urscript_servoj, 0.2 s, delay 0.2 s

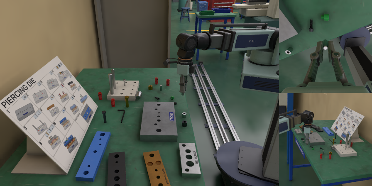R joints -50 96 20 57 0 -96 52, 398 407 72, 1 0 -100, -4 -100 0, 11. Torso joints 614. Base. Camera 175 1352 556, 39 -80 -46, -91 -42 -4
servoj([-0.8654, 1.6752, 0.020, 0.057, -0.0052, -1.6690, 0.9050])
rq_move(227)
set_torso([0.614])
set_base([0.000, 0.000, 0.0000])

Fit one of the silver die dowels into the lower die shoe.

servoj([-0.9493, 1.6939, 0.065, 0.101, -0.0018, -1.6901, 0.9904])
rq_move(239)
